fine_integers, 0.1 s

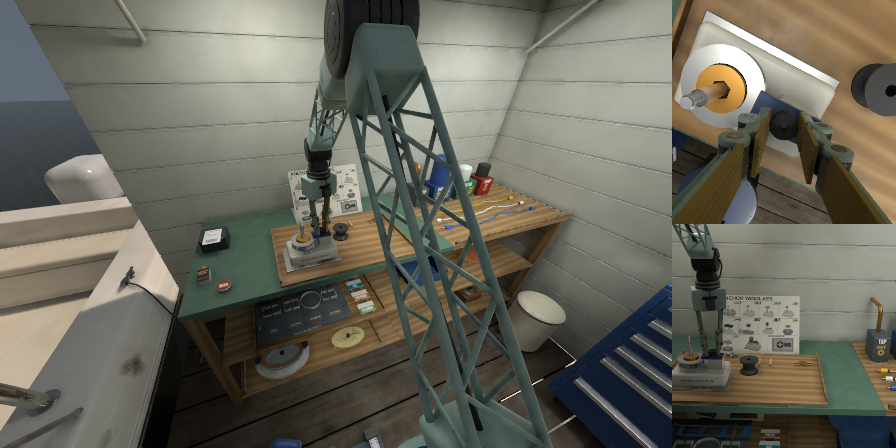R 859 -25 164, 0 0 -100, 33 -94 0, 32. Base. Camera 64 181 722, 79 -27 -55, -33 -94 0
85912,-2543,16389,-30969,-5214,64,3214,0,0,0

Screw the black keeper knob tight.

85902,-2554,16393,-30989,-5089,63,4643,-10,-3,-2
